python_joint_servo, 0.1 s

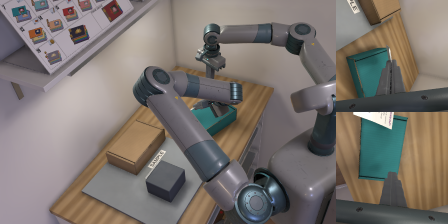R joints 107 22 -100 75 104 -87 -45, 719 -118 192, 7 2 -100, 99 13 8, 0. L joints 122 11 -116 122 63 -81 -147, 620 22 200, 74 10 -67, 66 8 74, 0. Torso joints 628. Base. Camera -317 650 1161, 67 -35 -66, -53 -84 -9
right.servo_j([1.875, 0.379, -1.751, 1.313, 1.808, -1.520, -0.785])
right.gripper.move(0.000)
left.servo_j([2.130, 0.194, -2.018, 2.138, 1.107, -1.410, -2.568])
left.gripper.move(0.000)
torso.move(0.628)
base.move(0.000, 0.000, 0.000)

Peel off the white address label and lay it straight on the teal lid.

right.servo_j([1.876, 0.379, -1.751, 1.315, 1.808, -1.520, -0.785])
left.servo_j([2.064, 0.044, -2.006, 1.952, 1.112, -1.397, -2.586])
left.gripper.move(0.001)
